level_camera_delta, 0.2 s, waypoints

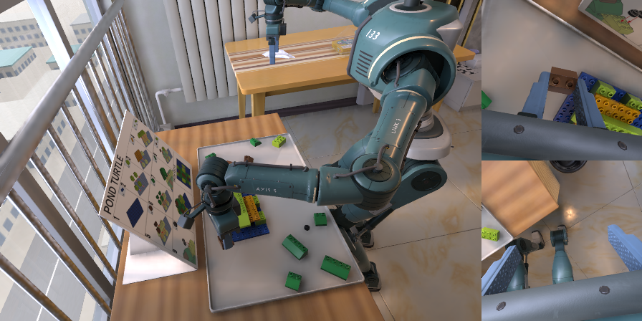R 96 445 1167, 0 100 0, 20 0 98, 110. L -91 613 440, -1 100 -1, -43 0 90, 30. Base. Camera 700, -5 64 77, 100 8 0

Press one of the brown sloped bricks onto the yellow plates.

R500500500 L523487547500507499470 B500500500
